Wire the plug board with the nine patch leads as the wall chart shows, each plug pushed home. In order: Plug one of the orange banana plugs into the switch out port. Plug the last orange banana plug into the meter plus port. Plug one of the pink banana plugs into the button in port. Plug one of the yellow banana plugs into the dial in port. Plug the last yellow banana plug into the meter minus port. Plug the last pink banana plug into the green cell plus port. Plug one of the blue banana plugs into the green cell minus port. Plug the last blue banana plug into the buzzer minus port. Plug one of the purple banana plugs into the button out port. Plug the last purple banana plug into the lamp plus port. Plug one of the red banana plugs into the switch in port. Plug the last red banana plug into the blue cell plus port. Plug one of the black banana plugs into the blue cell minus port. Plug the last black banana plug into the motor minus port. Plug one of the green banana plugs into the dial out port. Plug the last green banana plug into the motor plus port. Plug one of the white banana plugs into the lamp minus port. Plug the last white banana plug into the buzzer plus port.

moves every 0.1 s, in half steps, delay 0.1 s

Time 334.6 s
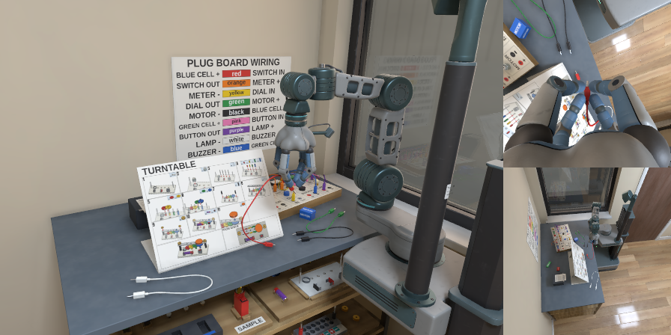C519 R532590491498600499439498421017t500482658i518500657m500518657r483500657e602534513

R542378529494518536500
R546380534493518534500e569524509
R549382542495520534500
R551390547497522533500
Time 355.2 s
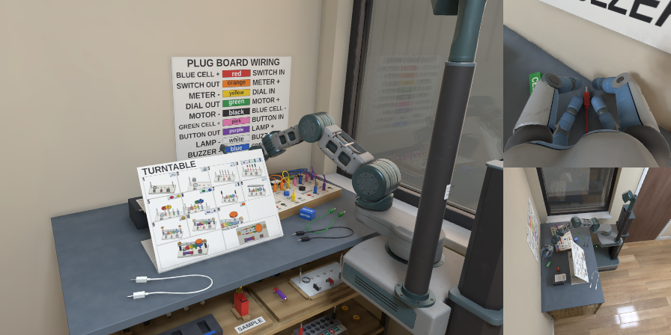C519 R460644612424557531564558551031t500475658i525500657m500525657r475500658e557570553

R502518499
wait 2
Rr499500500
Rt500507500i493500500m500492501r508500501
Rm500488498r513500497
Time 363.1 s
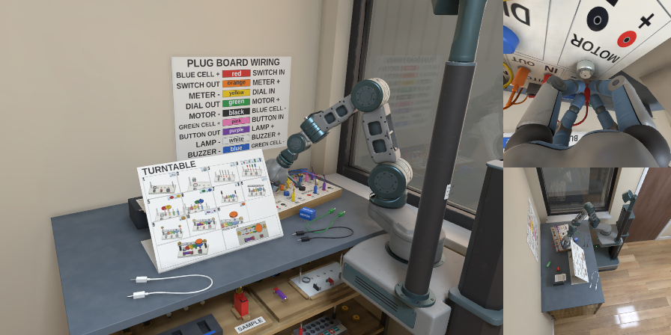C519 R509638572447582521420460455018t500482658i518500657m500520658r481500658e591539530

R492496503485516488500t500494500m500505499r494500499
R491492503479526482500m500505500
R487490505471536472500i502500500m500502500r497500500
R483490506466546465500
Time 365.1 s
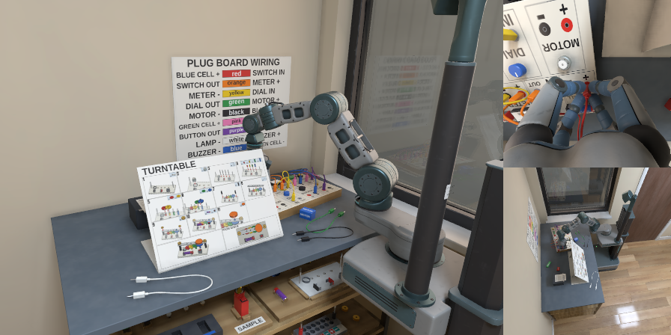C519 R505637574501600500403500525013t500484658i516500658m500516657r484500658e562550535

Rt500504500i495500500m500500499r500500499
Rt500506496i491500495m500490495r510500495
Rt500518488i473500482m500472482r528500482
Rt500523484i467500475m500465475r535500475
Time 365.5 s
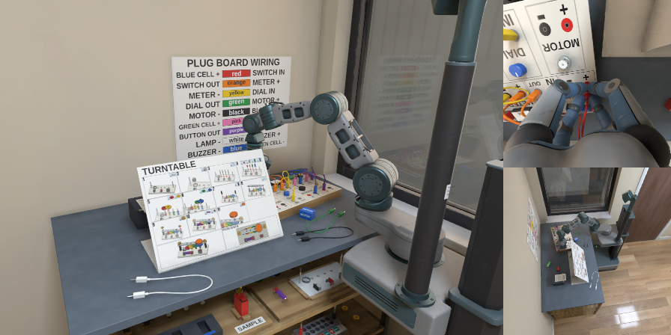C519 R505637574501600500403500525009t500488658i513500658m500515658r485500658e562550535

hold
Rt500521486m500467476r533500476
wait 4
R500500500
hold
hold
hold
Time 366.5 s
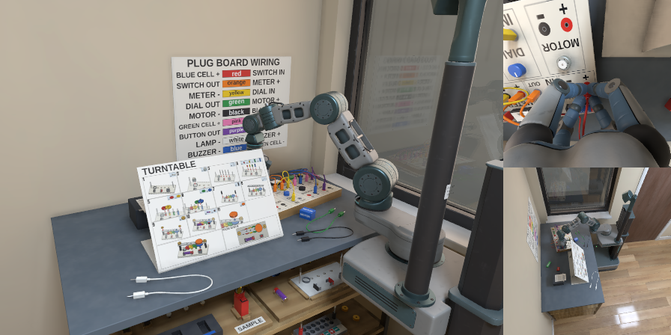C519 R505637574500600500403500525005t500489657i512500657m500514657r487500657e562550535

R502504499
R502506499
R502510499t500522485i467501474m500465474r535501474
R502514499t500525483i463501470m500461470r538501470
R502516499t500527480i460501465m500458465r541501465
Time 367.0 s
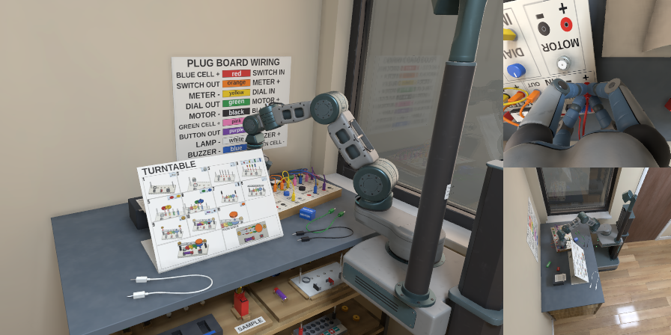C519 R505637574500600501403500525005t500489656i511500657m500513657r487500657e562550535

R502518499t500528479i459501463m500457462r543501462
R502520499
R502522499i459501463r543501463
R502520499
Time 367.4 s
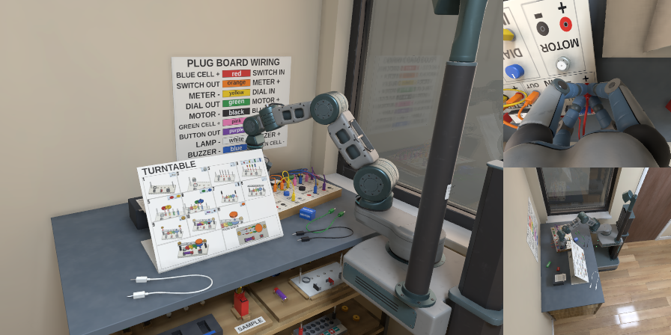C519 R505638574500600501403500525005t500489656i511500657m500513657r488500657e562550535

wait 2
R502512499t500515491i476500484m500476484r524500484
R502508499497500499500t500501500i499500500m500501500r499500500
R502506499t500498500i502500500m500502500r498500500
R502504499t500496500i504500500m500504500r496500500
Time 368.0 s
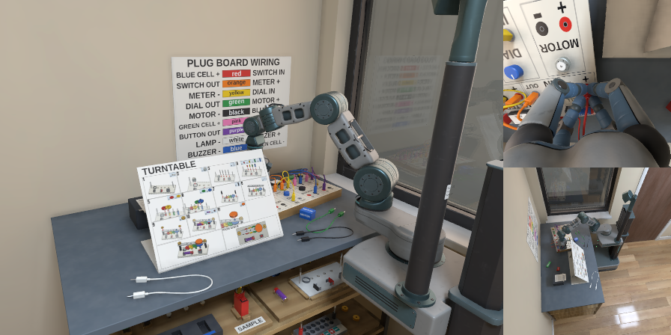C519 R505639574500600501403500525006t500489656i512500657m500514657r487500657e562550535

R500502500t500489500i511500500m500510500r490500500
R500500500t500487500i513500500m500511500r489500500
Rt500491501i509500500m500507500r492500500
R502498499t500497501i504500500m500502500r497500500
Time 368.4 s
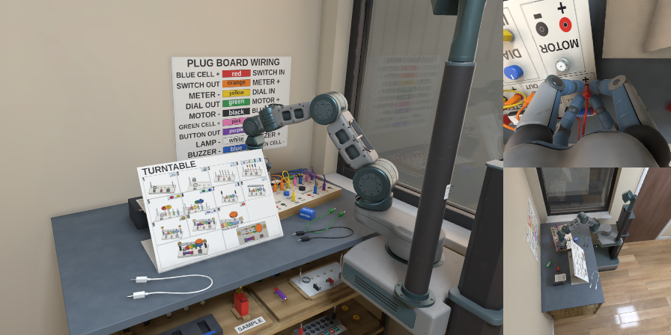C519 R505639574500600500403500525025t500479657i521500657m500523657r478500657e562550536

R500496500
R500494500
R500488500
R500478500
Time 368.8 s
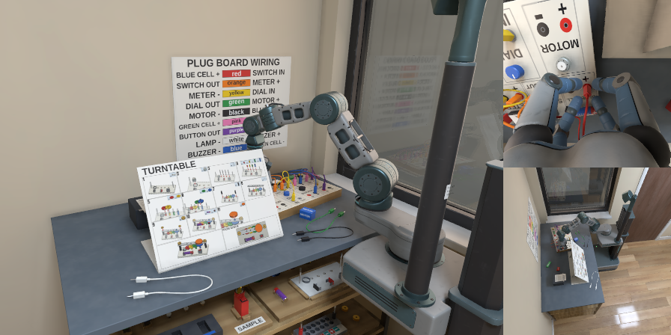C519 R505638574500600500403500525030t500476658i525500657m500525657r475500657e562550536

R500456500
R500434500
R500408500
R501388502
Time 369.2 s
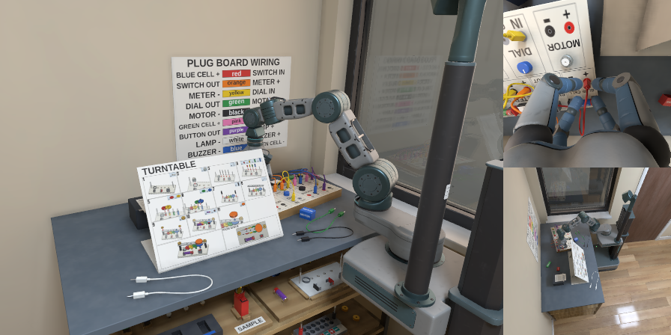C519 R505629573500600500403500525030t500476658i525500657m500525657r475500657e563548534

R501380502
R499386498
R499414498
R500446500
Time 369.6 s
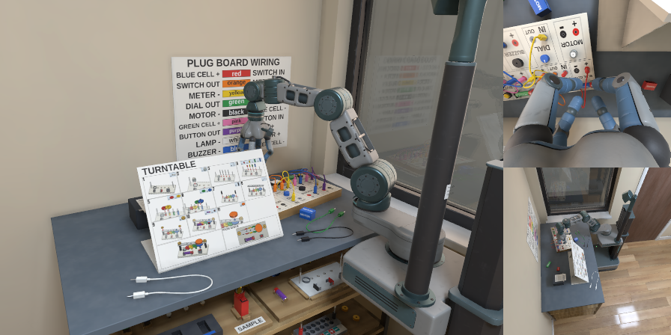C519 R505605574500600500403500525030t500476658i525500657m500525657r475500657e564546532

R501476502
hold
hold
hold
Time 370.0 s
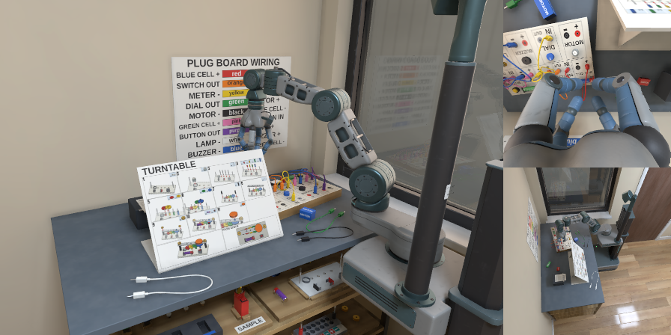C519 R505598574500600500403500525030t500476658i525500657m500525657r475500657e563547532

hold
R498498501e492498490
Re485494482
Re484494480
Re487496481
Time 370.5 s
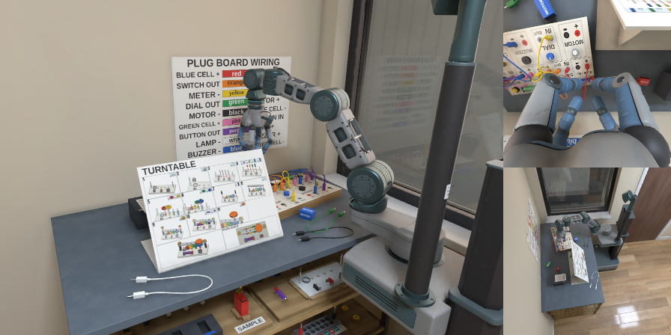C519 R505598574500600500403500525030t500476658i525500657m500525657r475500657e561546530

Re485500482
R515502499503504503500e515486484
R538504499505512509500e571470502
R571504502506522517500e619456500
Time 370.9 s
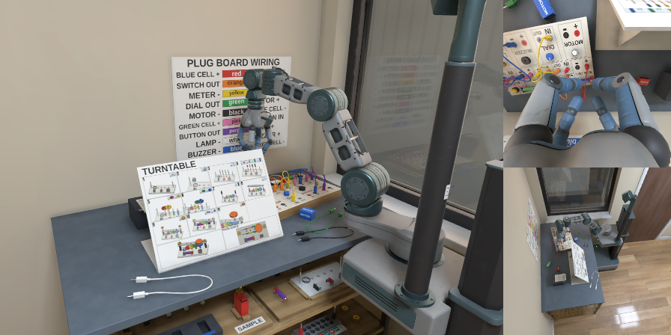C519 R505598573500600501403499525030t500476658i525500657m500525657r475500657e560545526

R600508500505532526500
R610516482501544533500
R614520461493558539500e658474430
R604528441477568542500
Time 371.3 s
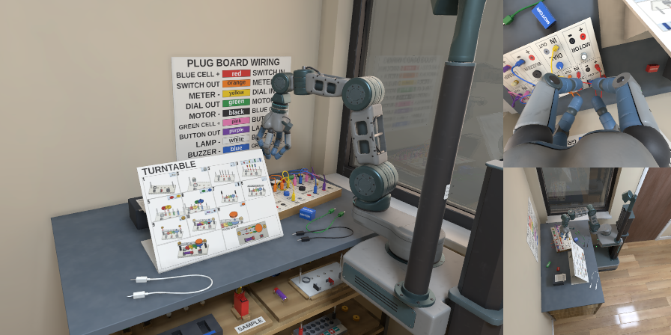C519 R523600573483598507413482546030t500476658i525500657m500525657r475500657e587536520

R582532420461574544500
R562534406449574542500
R551538401441572536500
R538532416444556529500
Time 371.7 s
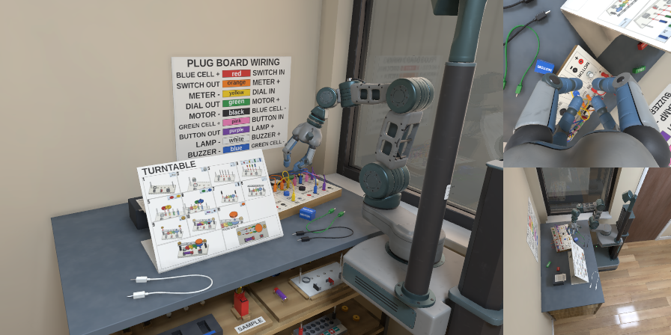C519 R540606557456590501456477587030t500476658i525500657m500525657r475500657e613536504

R521522446462534518500
R511516471476518509500
R507516478481512505500
R507514478482512504500e515498505
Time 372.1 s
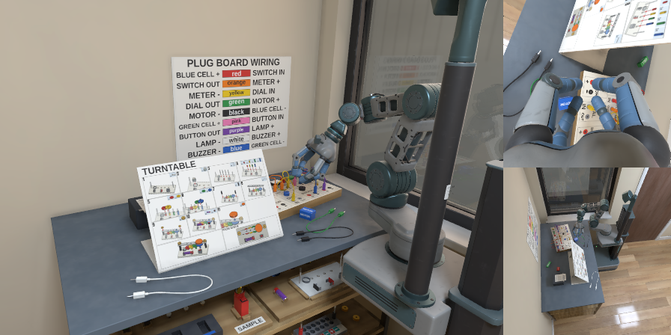C519 R545611544442581492486500599030t500476658i525500657m500525657r475500657e619538497

R508514480483512506500e537496514
R510514480483512506500e565492532
R510514480483512506500e572490540
R508514476483512506500e562490535
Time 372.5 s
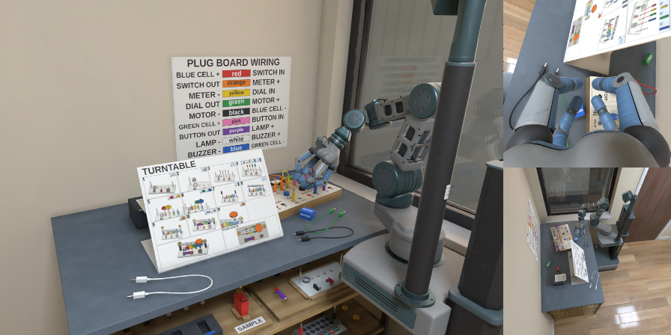C519 R547614540438577487495512599030t500476658i525500657m500525657r475500657e626537500

R503530467477514506500e542486546
R496554455469516507500e518484568
R494570449462516507500e490492578
R493578445458516507500e460506583
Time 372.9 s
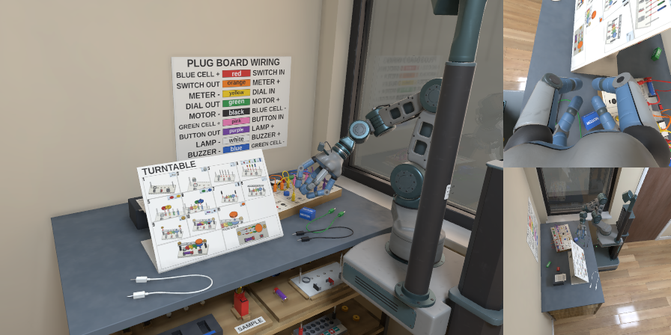C519 R547621533433571481504529596030t500476658i525500657m500525657r475500657e635535511

R489580446457514505500e439522586
R493570462471510502500e442530570
R498554482485504501500e463528545
R500528494
